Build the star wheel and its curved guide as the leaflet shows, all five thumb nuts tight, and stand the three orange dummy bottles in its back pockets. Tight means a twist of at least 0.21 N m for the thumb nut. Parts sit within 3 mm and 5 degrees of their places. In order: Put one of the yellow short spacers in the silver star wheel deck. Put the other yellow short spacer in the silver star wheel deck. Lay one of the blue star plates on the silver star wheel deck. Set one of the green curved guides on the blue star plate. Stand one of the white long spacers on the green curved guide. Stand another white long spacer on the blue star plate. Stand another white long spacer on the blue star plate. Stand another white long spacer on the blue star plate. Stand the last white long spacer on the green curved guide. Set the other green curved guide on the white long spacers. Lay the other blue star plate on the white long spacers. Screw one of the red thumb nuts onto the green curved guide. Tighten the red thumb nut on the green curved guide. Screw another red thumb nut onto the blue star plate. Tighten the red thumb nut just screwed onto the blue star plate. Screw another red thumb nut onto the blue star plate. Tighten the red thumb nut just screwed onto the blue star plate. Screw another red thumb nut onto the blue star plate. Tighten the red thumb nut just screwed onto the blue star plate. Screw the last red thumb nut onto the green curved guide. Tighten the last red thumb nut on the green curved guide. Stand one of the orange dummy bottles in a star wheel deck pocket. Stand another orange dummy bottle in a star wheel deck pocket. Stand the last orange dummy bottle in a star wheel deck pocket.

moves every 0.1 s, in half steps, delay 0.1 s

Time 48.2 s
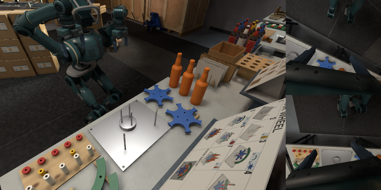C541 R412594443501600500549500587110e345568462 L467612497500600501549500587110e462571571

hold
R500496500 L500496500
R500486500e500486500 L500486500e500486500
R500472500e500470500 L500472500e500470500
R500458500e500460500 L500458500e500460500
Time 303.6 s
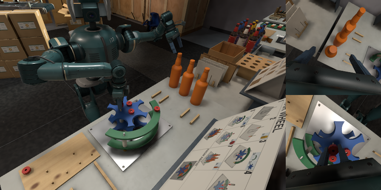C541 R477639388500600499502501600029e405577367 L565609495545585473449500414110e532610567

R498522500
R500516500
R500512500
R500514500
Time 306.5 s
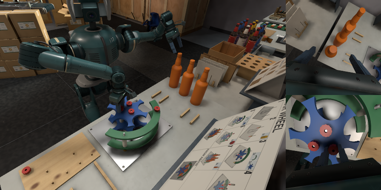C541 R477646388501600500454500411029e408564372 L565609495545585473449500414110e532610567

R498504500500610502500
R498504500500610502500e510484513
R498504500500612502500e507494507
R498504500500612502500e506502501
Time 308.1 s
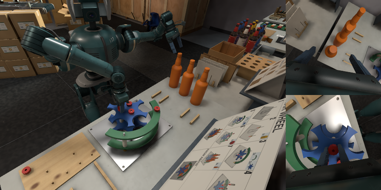C541 R476647388500600500451500587033e412555379 L565609495545585473449500414110e532610567

hold
R502500500500492500500
R502500500500456500500
R500500500500416500500
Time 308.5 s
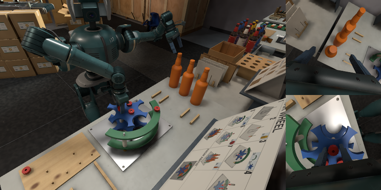C541 R476647388499600500449500586038e412555379 L565609495545585473449500414110e532610567

R498500500500398500500
R500500500500396500500
R502500500502394500500
R500500500502394500500
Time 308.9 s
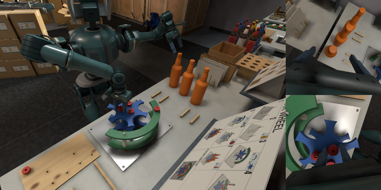C541 R476647388499600499406500534038e410560375 L565609495545585473449500414110e532610567

R500500498500396500500e491518489
R500500500500396500500
R500500500502394500500
R500500500502394500500
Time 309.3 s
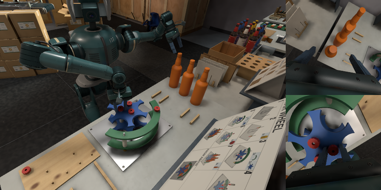C541 R476647387499600499409499458038e409565372 L565609495545585473449500414110e532611567

R500500500500394500500e495516491
R500500500500394500500
R500500500502396500500
R500502500502396500500
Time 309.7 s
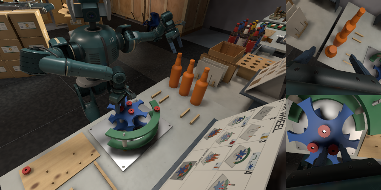C541 R476647388499600499467499406038e407570370 L565609495545585473449500414110e532610567

R500500500502394500500e497514494
R500500500502394500500
R500500500500396500500
R500500500500396500500
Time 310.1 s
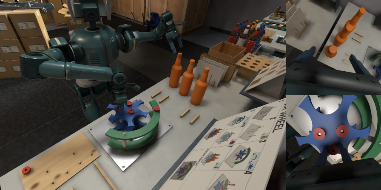C541 R476647387499600500543500410038e407574368 L565609495545585473449500414110e532610567

R500500500502394500500e497512496
R500500500502394500500
R500500500502394500500
R500500500500394500500
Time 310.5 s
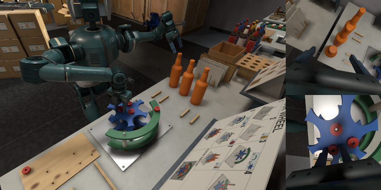C541 R476647387499600500594501466038e406577367 L565609495545585473449500414110e532610567

R500502500500396500500e500508498
R500500500500396500500
R500500500502394500500
R500500500502394500500
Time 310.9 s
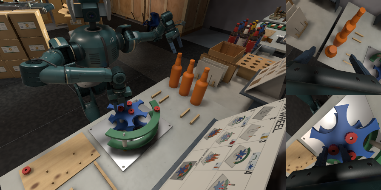C541 R476647387500600499591501542038e406579366 L565609495545585473449500414110e532610567

R500500500500396500500e500508498
R500500500500402500500
R500500500500438500500
R500500500500478500500
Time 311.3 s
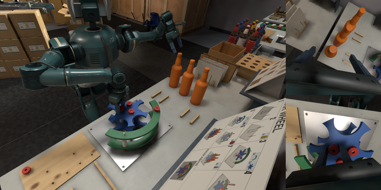C541 R476647387500600499544501590038e405582365 L565609495545585473449500414110e532610567

hold
hold
R500500500500500500462
hold
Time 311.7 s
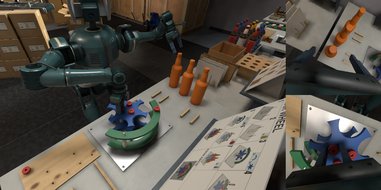C541 R476647388500600499526501596038e405582365 L565609495545585473449500414110e532610567

hold
hold
R500500498500524500500
R500500498500566500500
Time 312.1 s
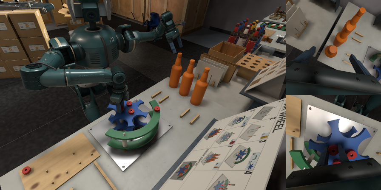C541 R476647388500600500526500597029e405582365 L565609495545585473449500414110e532610567

R500500498500594500500e501484504
R500500498500604500500
R500502498498606500500
R500500498498608500500
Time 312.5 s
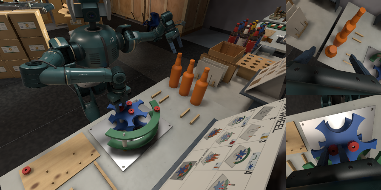C541 R476647388500600500576500565029e406580366 L565609495545585473449500414110e532610567

R500500498500608500500
R500500498498606500500e503484504
R500500498498606502500
R500502498498606502500
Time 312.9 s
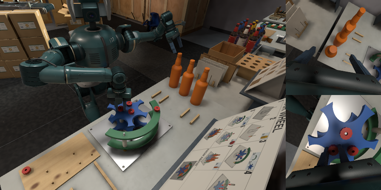C541 R476647388500600500600500502029e406578367 L565609495545585473449500414110e532610567

R498502498498606502500e503482506
R498502498498606502500
R498502498498606502500
R498502498498606502500
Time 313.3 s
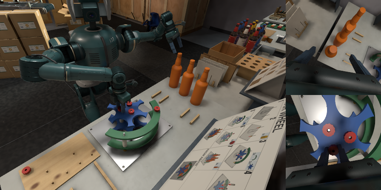C541 R476647388500600500565500424029e406575368 L565609495545585473449500414110e532610567

R498502498498606502500e505478509
R498502498498604502500
R498502498498604502500
R498502500498606502500
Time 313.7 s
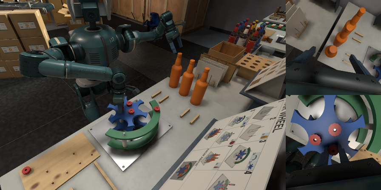C541 R477647388500600500492500400029e407571369 L565609495545585473449500414110e532610567

R498502500498606502500e507478511
R498502500498604502500
R498502500500604502500
R498502500500606502500e510474515
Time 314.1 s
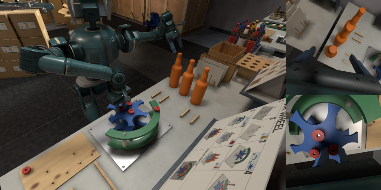C541 R477647388500600500424500435029e407568371 L565609495545585473449500414110e532610567

R498502500498606502500
R498502500500606502500
R498502500500604502500
R498502500500604502500
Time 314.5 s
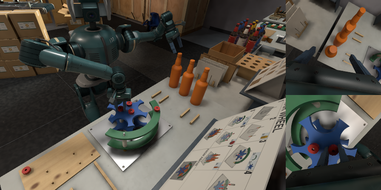C541 R476647388500600500400500508029e409562374 L565609495545585473449500414110e532610567

R498502500500606502500
R498502500500606502500e515470524
R498502500500582502500
R498502500500540502500
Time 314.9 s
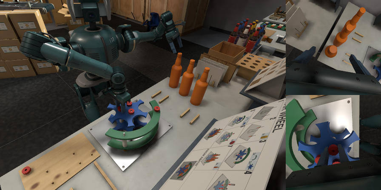C541 R476647388501600500435501576029e411557378 L565609495545585473449500414110e532610567

hold
hold
R498502500500500502510
R498502500500500502509
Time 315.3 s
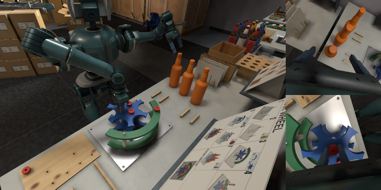C541 R476647388500600500450501587029e411555379 L565609495545585473449500414110e532610567

R500500500
hold
R502498500500492500500
R502500500500454500500
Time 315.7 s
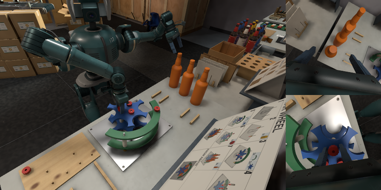C541 R476647387500600500450500587038e412555379 L565609495545585473449500414110e532610567

R500500500500416500500
R500500500502398500500
R500500500502396500500
R500500498500396500500
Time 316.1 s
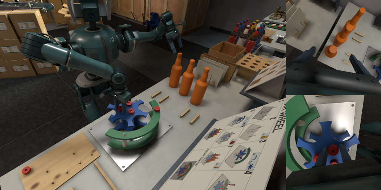C541 R476647388500600500419500559038e410559376 L565609495545585473449500414110e532610567

R500500500500394500500
R500500500500394500500
R500500500502394500500e495518489
R500500500502396500500
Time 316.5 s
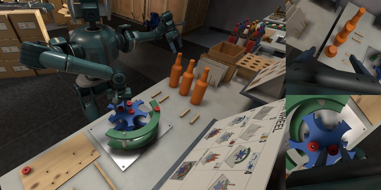C541 R476647388499600500401499485038e408565372 L565609495545585473449500414110e532610567

R500500500500396500500
R502500500500394500500
R500502500500394500500
R500500500502394500500
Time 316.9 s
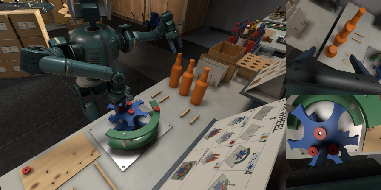C541 R476647387499600499449499414038e408569370 L565609495545585473449500414110e532610567

R500500500502394500500e497514494
R500500500502396500500
R500500500500396500500
R500500500500394500500
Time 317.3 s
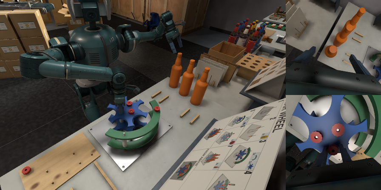C541 R476647387499600500525500403038e407573368 L565609495545585473449500414110e532610567

R500500500502394500500e499514496
R500500500502394500500
R500502500502396500500
R500500500500396500500
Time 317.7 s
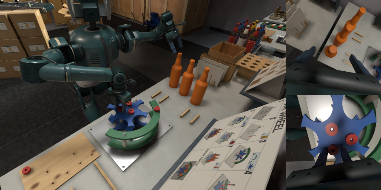C541 R476647387499600500586500449038e406577367 L565609495545585473449500414110e532610567

R500500500500394500500e500508498
R500500500500394500500
R500500500502394500500
R500500500502396500500
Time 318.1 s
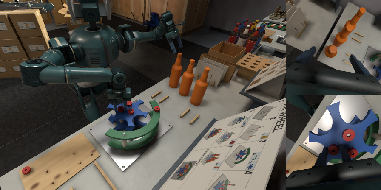C541 R476647387500600499599501516038e406579366 L565609495545585473449500414110e532610567

R500500500500396500500e500508498
R500500500500394500500
R500500500500402500500
R500500500500438500500
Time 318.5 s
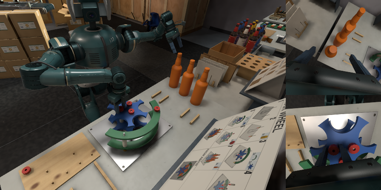C541 R476647387500600499551501586038e405582365 L565609495545585473449500414110e532610567

R500500500
hold
hold
R500500500500500500462
hold
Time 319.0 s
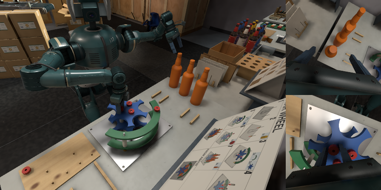C541 R476647387500600499526501597038e405583365 L565609495545585473449500414110e532610567

hold
hold
hold
hold
R500500498500524500500
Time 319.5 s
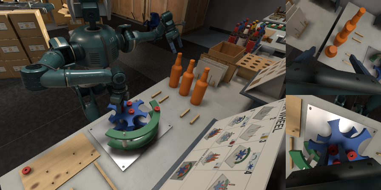C541 R476647388500600500525500597029e405583365 L565609495545585473449500414110e532610567

R500500498500566500500e500490502
R500500498500594500500
R500500498500604500500
R500500498500608500500e503486504
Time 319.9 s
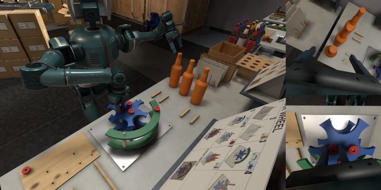C541 R476647388500600500561500579029e405582366 L565609495545585473449500414110e532610567

R500500498498608500500
R500500498498606500500
R500500498500606500500e501486504
R500500498498606502500
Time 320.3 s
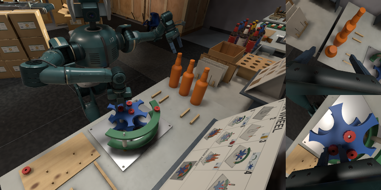C541 R476647388500600500599500512029e406579366 L565609495545585473449500414110e532610567

R498500498498606502500
R498500498498606502500
R498500498498606502500e503480506
R498500498498606502500
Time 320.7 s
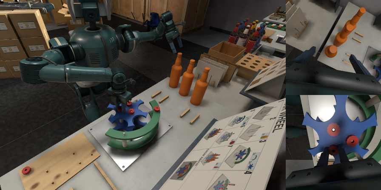C541 R476647388500600500584500446029e406577367 L565609495545585473449500414110e532610567

R498500498498606502500
R498500498498606502500e505480509
R498500498498606502500
R498500498498606502500
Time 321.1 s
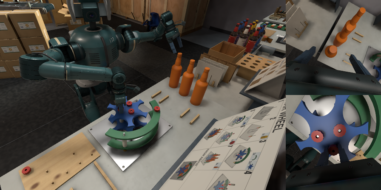C541 R477647388500600500522500402029e407573368 L565609495545585473449500414110e532610567

R498500500498606502500
R498500500498606502500e507476511
R498500500498604502500
R498500500498604502500
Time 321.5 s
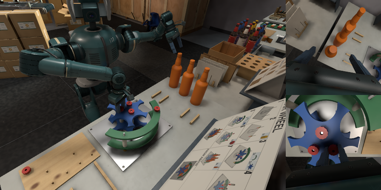C541 R477647388500600500438500422029e407569370 L565609495545585473449500414110e532610567

R498502500498606502500e508476513
R498502500498606502500
R498500500500606502500
R498500500500606502500e512474518
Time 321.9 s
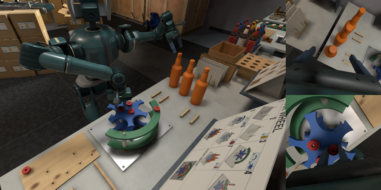C541 R476647388501600500402500479029e408565372 L565609495545585473449500414110e532610567

R498502500500606502500
R498502500500606502500
R498502500500606502500
R498502500500582502500
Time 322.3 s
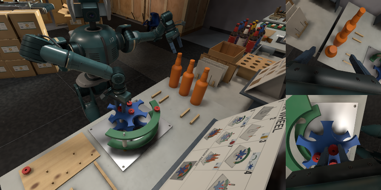C541 R476647388501600500422501562029e410559376 L565609495545585473449500414110e532610567

R498502500500540502500
hold
hold
R498500500500498502510
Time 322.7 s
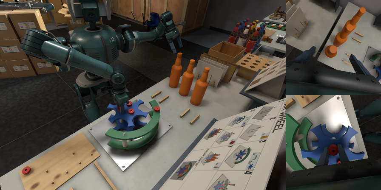C541 R476647388501600500450501586029e411557378 L565609495545585473449500414110e532610567

R498500500500500502509
R500500500500500502500
hold
R502500500500492500500
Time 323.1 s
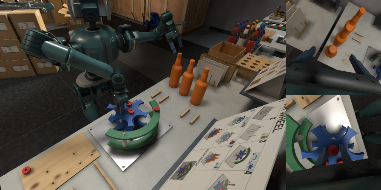C541 R476647388500600500450500587038e411557378 L565609495545585473449500414110e532610567

R502500500500456500500
R500500498502418500500
R500500500502398500500
R500500500500394500500
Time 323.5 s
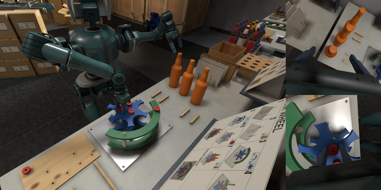C541 R476647388499600500432500573038e411559376 L565609495545585473449500414110e532610567

R500500500500394500500e494518487
R500500500502394500500
R502500500502396500500
R500500500500396500500
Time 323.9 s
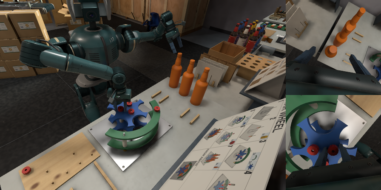C541 R476647387499600500400499504038e409564373 L565609495545585473449500414110e532610567

R500500500500394498500
R500500500502394500500
R500500500502394500500e497516494
R502500500500396500500
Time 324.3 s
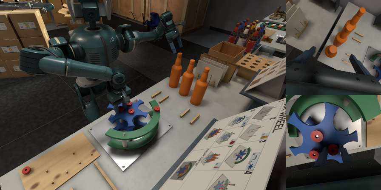C541 R476647388499600500434499425038e408569370 L565609495545585473449500414110e532610567

R500500500500396500500
R500500500502394500500
R500500500502394500500e497514494
R500500500500396500500
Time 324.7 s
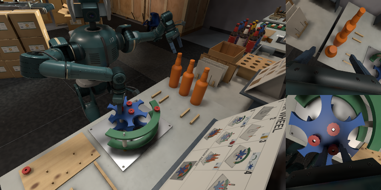C541 R476647388499600500506500400038e407573368 L565609495545585473449500414110e532610567

R500500500500394500500
R500502500502394500500
R500500500502396500500e497512496
R500500500502396500500
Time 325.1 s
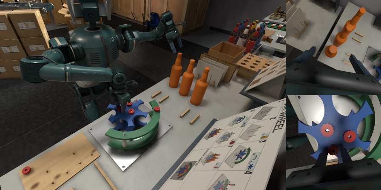C541 R476647387499600499568500427038e406577367 L565609495545585473449500414110e532610567

R500500500500394500500
R500502500500394500500
R500500500500394500500e498508498
R500500500502394500500
